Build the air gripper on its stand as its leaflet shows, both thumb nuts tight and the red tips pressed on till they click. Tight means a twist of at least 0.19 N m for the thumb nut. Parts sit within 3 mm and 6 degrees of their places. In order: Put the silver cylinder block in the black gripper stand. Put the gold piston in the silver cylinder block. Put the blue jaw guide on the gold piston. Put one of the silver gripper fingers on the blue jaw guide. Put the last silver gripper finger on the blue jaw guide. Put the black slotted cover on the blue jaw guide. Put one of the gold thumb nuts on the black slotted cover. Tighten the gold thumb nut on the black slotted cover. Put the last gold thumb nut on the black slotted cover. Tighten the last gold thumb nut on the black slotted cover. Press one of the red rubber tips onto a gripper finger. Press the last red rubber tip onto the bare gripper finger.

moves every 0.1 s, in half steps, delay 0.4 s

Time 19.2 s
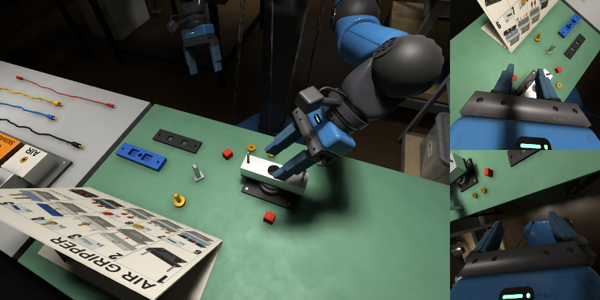C553 R478615412512587452415534541094e491574516 L521594308436576489483500599046e571569390

B509482563
B507484555
B505488543
B503492528
B502497512
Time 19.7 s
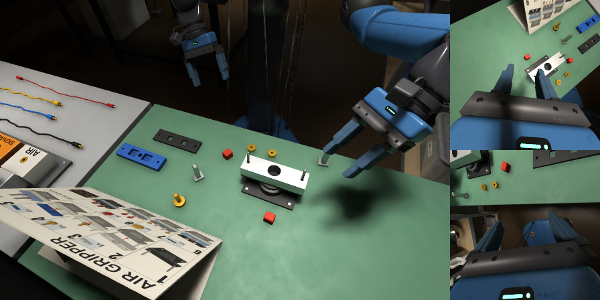C553 R483615398523587456408534519094e472574503 L550594307441576474460500592046e580569400

hold
hold
hold
hold
hold
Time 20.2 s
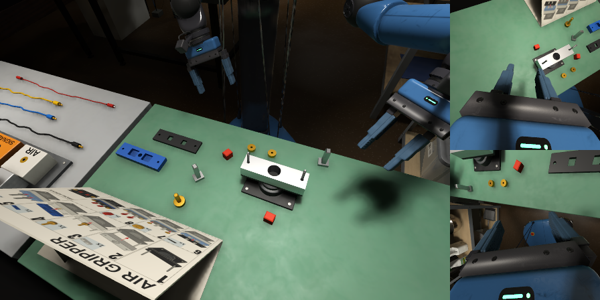C553 R487615393527587459407534511094e466574497 L562594309443576469452500588046e583569404

R496500494502512494460
R494500484506526485460
R491502475510542476460
R490502468515556469500
R486502460517566464460
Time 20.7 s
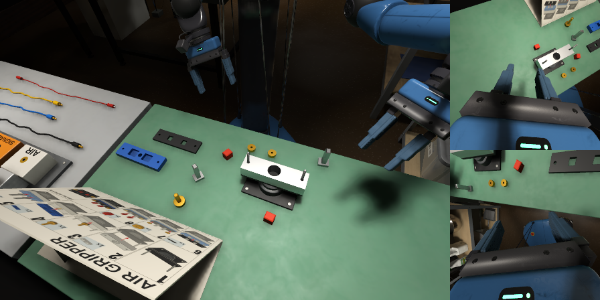C553 R487615393527587458408535515094e466575497 L562594309443576469452500588046e583569404

R484502456519572460470
R482502454520574456500
R482502454523574455500
R484502456523574455500
R484504456523572455500
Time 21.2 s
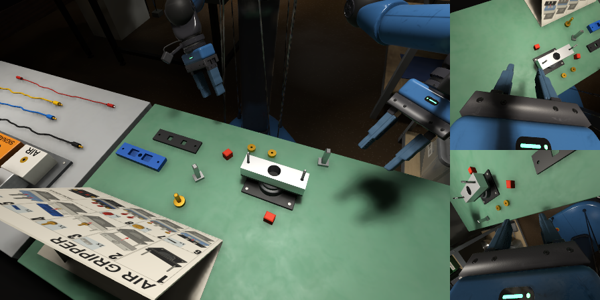C553 R483616384529584455443553563052e470577489 L562594309443576469452500588046e583569404

R484504456524572454500
R484502456524572454500
R484502454524572454500
R484502456524570452500
R484502456525570450500
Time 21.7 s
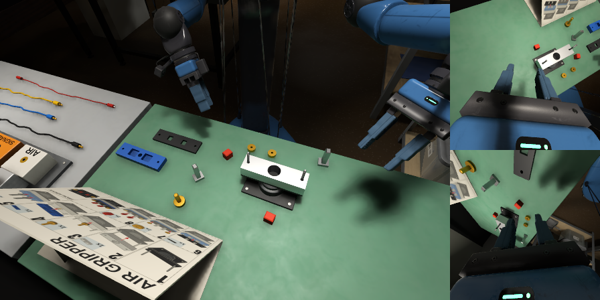C553 R479617371533581452521544587041e471580478 L562594309443576469452500588046e583569404

R482502456525570450500
R484502454525568450500
R484502456528566449500
R484502456528566449500
R484502456529566447500
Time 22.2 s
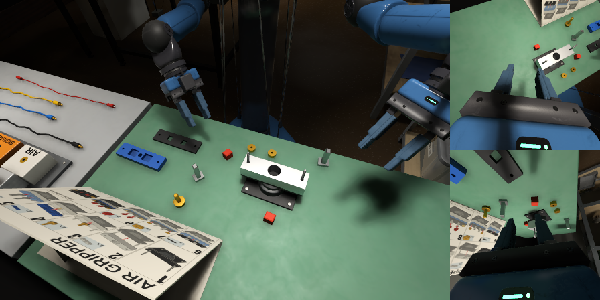C553 R474618359536577447583499555041e470582467 L562594309443576469452500588046e583569404

R484502456529566447500
R482502456529564447500
R484502456529562445500
R484500456529562445500
R484500456532562444500
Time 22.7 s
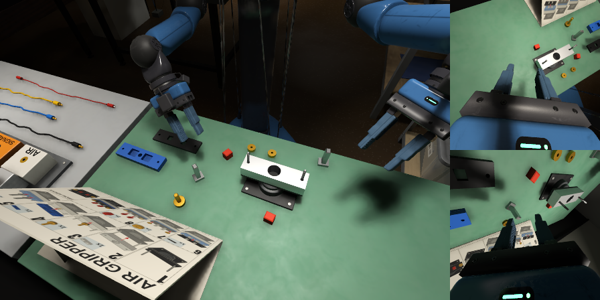C553 R470619346539573444585448491041e467582456 L562594309443576469452500588046e583569404

R484502456532562444500
R484502456532562444500
R484502456533560442500
R484502456533558442500
R484502456533558442500
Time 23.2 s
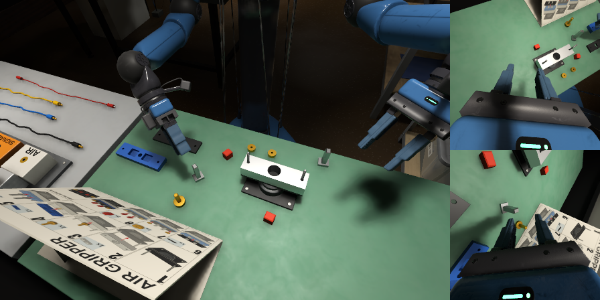C553 R464619333542568440520429433041e464580445 L562594309443576469452500588046e583569404

R482502456534558440500
R484504456534556440500
R487512464531550446500
R489522474527542455500
R493532486520530467500
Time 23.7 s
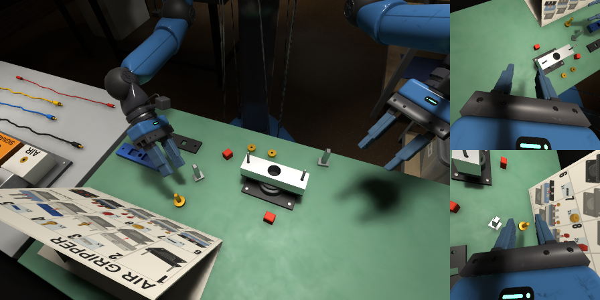C553 R460620321545564437452458423041e459577434 L562594309443576469452500588046e583569404

R500534496511518479500
R502522501504508491500
R499506502
hold
hold
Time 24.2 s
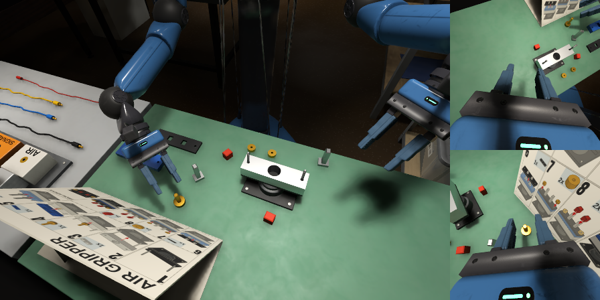C553 R458627315547560435419499441041e456575427 L562594309443576469452500588046e583569404

hold
hold
hold
R503498499
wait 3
R508514492502502501492
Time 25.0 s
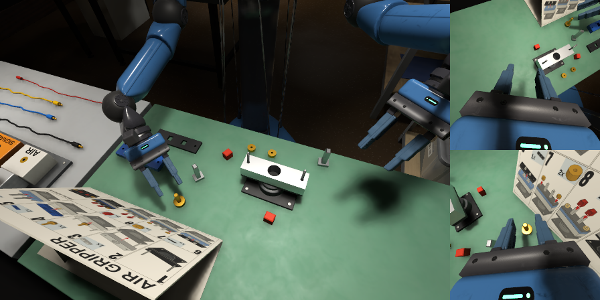C553 R458628315547560435419500442041e457575427 L562594309443576469452500588046e583569404

R517528485
R516532487
R507530494
R501518498
hold
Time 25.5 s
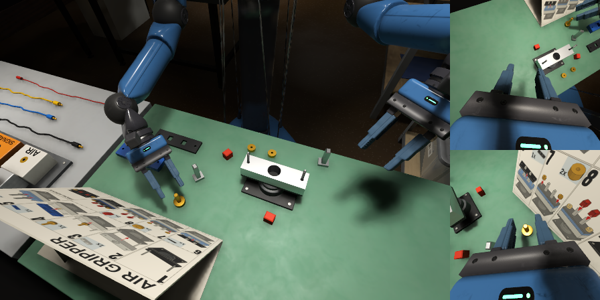C553 R461632313546561435418500442041e457574425 L562594309443576469452500588046e583569404

hold
R501498503500500500467
hold
R500500500
hold
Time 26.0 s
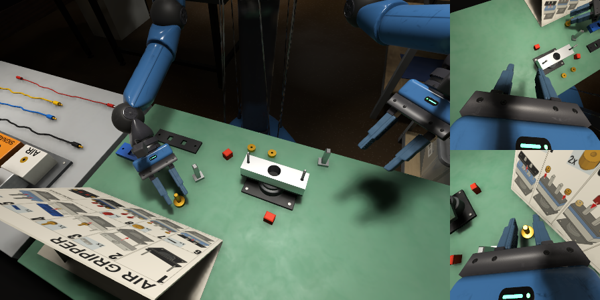C553 R461635313546561435418500442033e457573423 L562594309443576469452500588046e583569404

hold
hold
R500482500
R506460500500498500500
R529440503500490500500
R553430509500484500500
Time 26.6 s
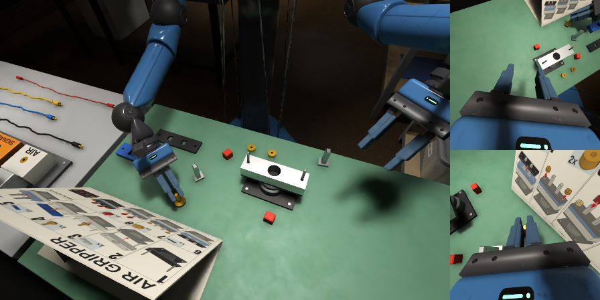C553 R461635313546561435418500442011e457573423 L562594309443576469452500588046e583569404

R573432513500482500500
R586440516498478499500
R595446516499476497500
R597454517501476498500
R599464517500476500500
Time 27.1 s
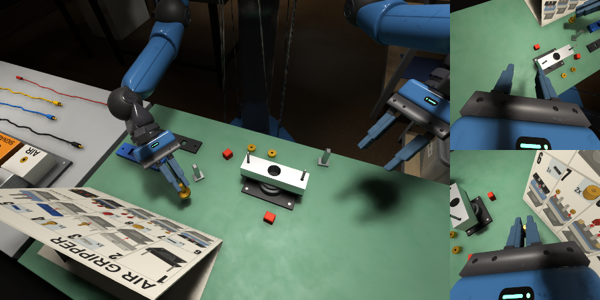C553 R474618315553561441426500433011e460575427 L562594309443576469452500588046e583569404

R603474519500476500500
R604486520501476498500
R604496520501476498500
R599504517498478499500
R589508515498480499500
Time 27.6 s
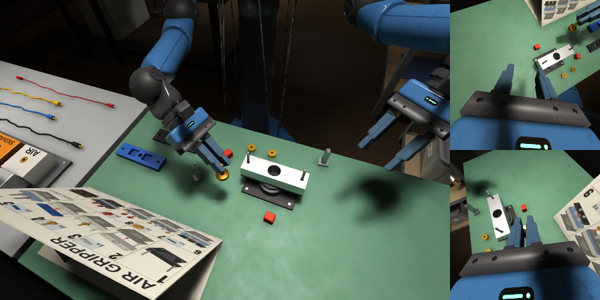C553 R498609319564561453441500420011e466575426 L562594309443576469452500588046e583569404

R560516512500486500500
R531520509500492500500
R509514504
hold
hold
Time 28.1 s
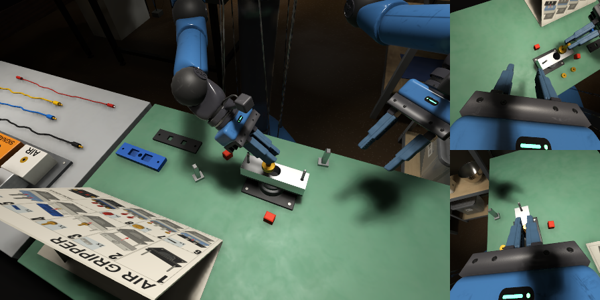C553 R523611323572561466457500410011e472574423 L562594309443576469452500588046e583569404

R500498500
hold
R502504501
R501508503
R499508502
R499508502
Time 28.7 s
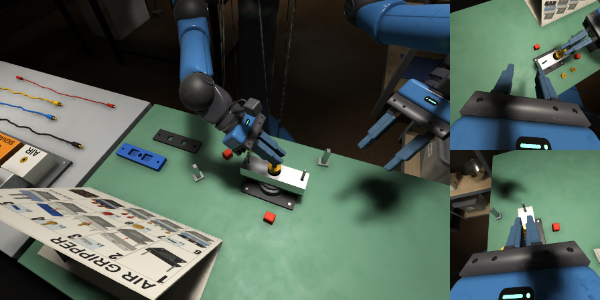C553 R524613323572561467458500409011e473573422 L562594309443576469452500588046e583569404

R500508500
R500510500
R499510502
R500510500
R500510500
